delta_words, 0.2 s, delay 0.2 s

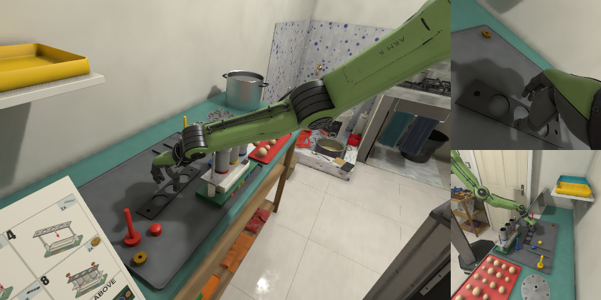R -141 500 559, 2 100 7, -83 -3 56, 48, tips 15 15 125, 24 78 125, 6 78 126, -10 40 66. Base. Camera 545, 4 55 84, 100 -7 0

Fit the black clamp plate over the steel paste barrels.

R down 25 away 2 tipnear 2 tipleft 1 close 1i500500500m501500500r500500500 B500500500
